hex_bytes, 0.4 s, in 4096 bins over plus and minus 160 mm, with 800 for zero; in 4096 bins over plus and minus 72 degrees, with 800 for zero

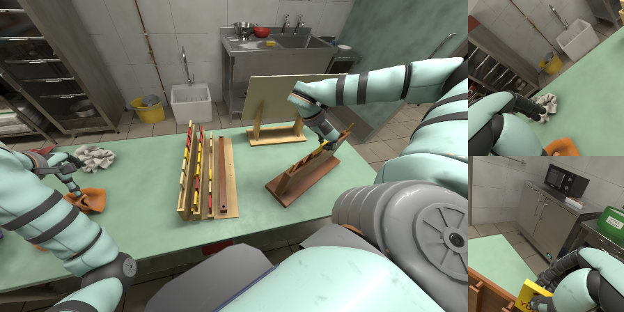R 331 379 381, 33 92 24, 60 0 -80, 3, tips 12 31 104, 20 47 105, 5 47 105. L -391 367 216, 0 100 0, 48 0 -88, 81, tips 13 10 103, 18 -89 104, 3 -90 105. Base. Head -29 46. Camera 606, 3 77 64, 100 -4 0

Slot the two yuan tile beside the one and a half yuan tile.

7A07DA8FE7D58037FCFFF8008008008008008008008008008007FF801800800800000800800800800800800800800800800800800800800
